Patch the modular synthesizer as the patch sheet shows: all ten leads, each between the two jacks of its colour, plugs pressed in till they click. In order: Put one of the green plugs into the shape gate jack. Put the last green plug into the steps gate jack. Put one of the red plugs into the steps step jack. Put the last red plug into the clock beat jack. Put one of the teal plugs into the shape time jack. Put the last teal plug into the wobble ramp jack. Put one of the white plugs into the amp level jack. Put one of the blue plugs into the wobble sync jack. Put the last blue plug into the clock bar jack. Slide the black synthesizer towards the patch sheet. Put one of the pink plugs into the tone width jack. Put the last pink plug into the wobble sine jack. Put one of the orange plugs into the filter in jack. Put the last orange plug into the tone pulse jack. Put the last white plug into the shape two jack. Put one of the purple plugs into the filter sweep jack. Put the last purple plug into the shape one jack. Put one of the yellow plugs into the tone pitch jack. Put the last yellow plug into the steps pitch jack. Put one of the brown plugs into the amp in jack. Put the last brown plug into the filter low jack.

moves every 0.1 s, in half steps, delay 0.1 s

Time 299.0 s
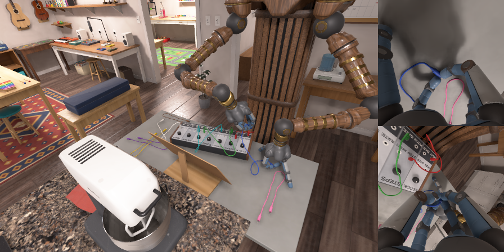C536 R565665467555583513574459447005t500487679i512501679m498512679r487498679e479614550 L598719436500600500597500526005t500511662i636500665m500486662r363500665e701635443

R453452528481472512500 L502432513505488511500t500495497m500508495
R439438535476464514500 L503420528509480518500t500495496m500508494r501500501
R433430540473458518500t500526483i466499475m502464473r533502475 L503420552515472526500t500494496m500509494
R426438548474454520500t500529480i463499470m502460468r537502471e459438538 L505424569520466530500i499500501m500510493r503500502
R422452554476454519500t500531477i459499466m502457464r540502467e462444550 L503430579522464531500t500493495m500511492r500500499e567528585
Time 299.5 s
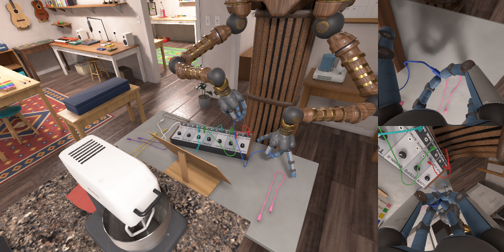C536 R549651475540591509591462482005t500487679i511501679m498512679r487498679e468599559 L598700445483598507589512543005t500511662i634500667m500486663r364500666e715638455

R430486561480454519500t500532476i458499464m502456462r542502465e471464559 L500434580525466532500m500512491r499500499
R447532569481452521500e483488564 L494432579529468531500t500492494i498500501m500513491r503500502e556508573
R466568566484450521500e491504558 L486428567532468529500e554476527
R479586557487450522500e497510544 L475424553534470528500t500491493i498500502m500514489r505500503e548456489
R490596547487452524500e501510529 L460424527536472527500i498500501m500515488r504500502e525472488
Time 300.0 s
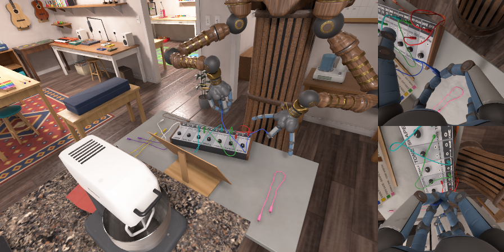C536 R534657491519598504593481531004t500488679i511501678m497512679r487498679e464597576 L595680465452586519565520573005t500511663i632500668m500487663r367500668e731636468

R495600538489452523500 L445426494537472529500t500490492i498500502m500516488r503500502e495508507
R498598528492458520500 L439432472536476527500
R499594516495472513500 L442442464537478524500t500489491i498500501m500517486r502500501
R499578507497484508500 L451454469530482521500
R502552504 L467470478521488514500t500488490i498500501m500519485r503500501
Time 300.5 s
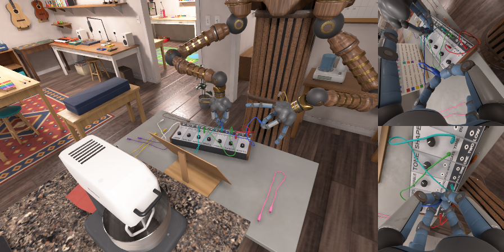C536 R532685499501600501577499564004t500488679i511501678m497512679r487498679e465601577 L580661461429563530543504590005t500511663i629500670m500487663r371500670e726641470

R504526503 L484484490511494508500t500487490i498500501m500520484r502500501
R502508504t500530478i460499467m503459466r540502467 L495494498
Rt500525483i467499475m503466474r533502475 Lt500487489i497500502m500521483r502500501
R501498502t500524484i468499477m503467476r532502477 Lt500486488m500522481r502500502
hold
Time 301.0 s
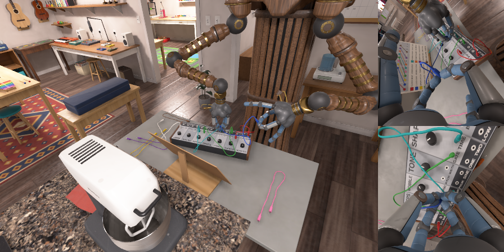C536 R532690499500600500576500565004t500488679i511501679m498512679r487498679e466603578 L576658459425558532539500592004t500510663i626500672m500486663r374500672e724643471

Lt500485487i497500501m500523480r502500502
L501498502
R501500502 Lt500485486i497500501m500524478r502500501
R503500501
Lt500484486i498500501m500526477r502500501
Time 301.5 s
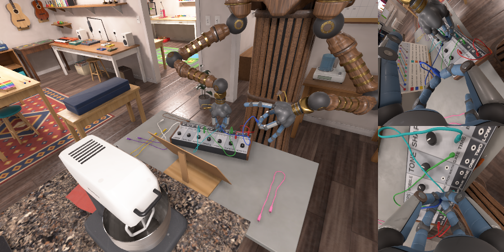C536 R532690499500600500576500565005t500488679i512501679m498512679r487498679e466603578 L576658459425558532539500592004t500510663i622500674m500486663r377500674e724643471

Lt500483485i498500502m500526476r502500501
hold
Lt500482484i497500502m500527475r503500501
Lm500528474r503500501
R499502503498500501500 Lt500482483m500529473r503500501
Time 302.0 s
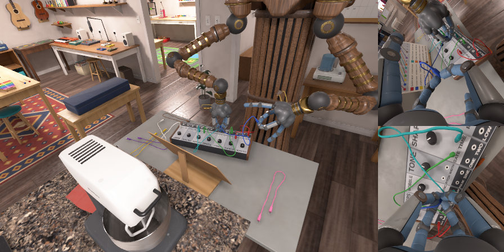C536 R532690499500600500576500565005t500488679i512501679m498512679r487498679e466603577 L576658459425558532539500592004t500510663i620500676m500486663r380500675e724643471

R496512502496500504500 Li498500501m500529472r503500501
R494520501494500505500
R493520499493500504500
R496518500 Li498500501r501500501
R498512501498500501500
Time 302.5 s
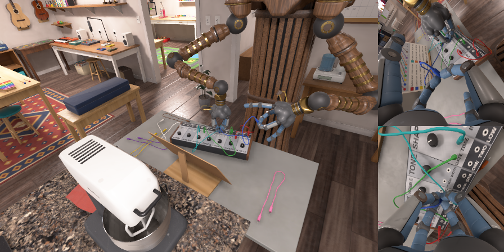C536 R530694498497600496576505565005t500488679i512501679m498512679r487498679e467605579 L576658459425558532539500592004t500510663i617500677m500486663r384500676e724643471

R503506501
R504504500
R504506500
R501506502
R499504503
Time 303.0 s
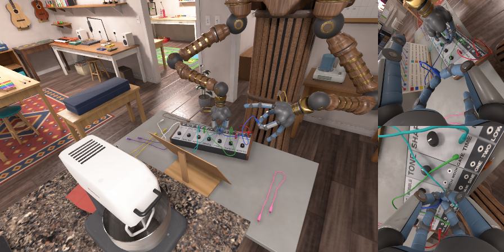C536 R531697498497600496576505564005t500488679i512501679m498512679r487498679e467606579 L576658459425558532539500592004t500510663i616500677m500486663r384500677e724643471

R499504503
R499504503
Rt500527482i464499473m502463472r535502473
Rt500530479i461499468m502459467r539502468
Rt500532476i458499464m502456463r542502464
